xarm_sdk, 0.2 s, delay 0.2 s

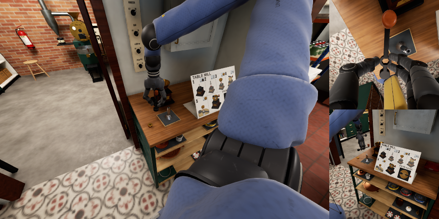R 547 -435 152, 1 -1 -100, -72 -70 0, 21, tips 0 -22 175, 15 21 177, -15 21 177. Base. Head -46 40. Camera 113 -68 576, 53 -55 -65, -72 -70 0
arm.set_servo_cartesian([546.5, -434.9, 152.3, -180.0, -0.4, -45.7])
arm.set_gripper_position(115)
arm.move_thumb(0.0, -21.9, 175.4)
arm.move_index(15.2, 21.1, 177.0)
arm.move_middle(-15.2, 21.3, 177.1)
base.move(0.0, 0.0, 0.0)
head.move(-46.0, 39.9)

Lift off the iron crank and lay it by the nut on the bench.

arm.set_servo_cartesian([513.1, -387.7, 78.9, -179.5, -0.1, -23.7])
arm.set_gripper_position(34)
arm.move_thumb(0.0, -8.0, 170.1)
arm.move_index(15.2, 9.3, 173.1)
arm.move_middle(-15.2, 9.4, 173.2)
base.move(-0.1, -0.1, 0.0)
